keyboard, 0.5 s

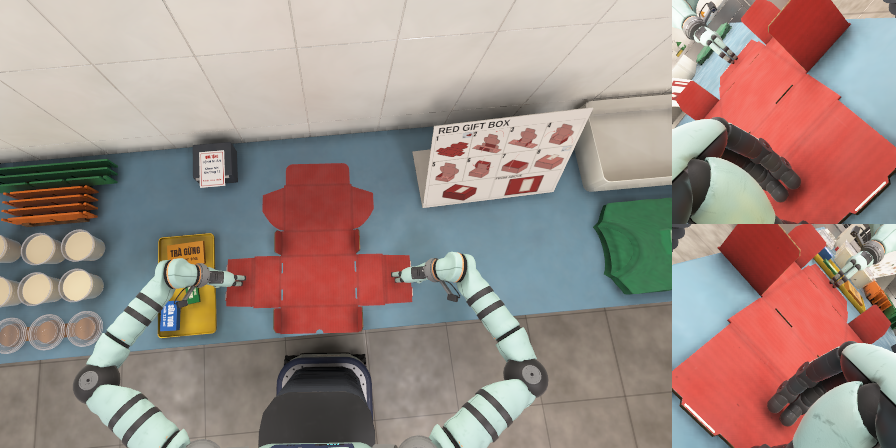R 200 1175 91, -10 100 0, -99 -10 -2, 26, tips 13 18 105, 18 57 105, 3 57 105. L -313 1174 79, 9 100 1, -100 9 -2, 27, tips 12 -17 105, 18 -56 105, 3 -57 105. Base. Camera 1990, 0 98 21, 100 0 0

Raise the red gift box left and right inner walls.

R> a3 r21 j4 x13 thumb 0 4 0 L> d3 r22 l4 x15 thumb 0 -5 -2
